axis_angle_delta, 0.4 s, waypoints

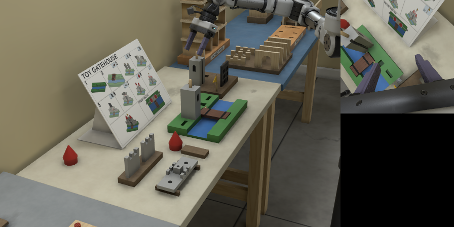R 788 114 230, 16 49 -85, 95 -31 0, 72. Base. Camera -242 1554 839, 56 -69 -45, -79 -61 -4

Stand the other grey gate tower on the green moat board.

position: 4.9 -8.5 -3.3; rotation: 0.01 -0.01 1.00 27.3
base: 0.0 0.0 0.0
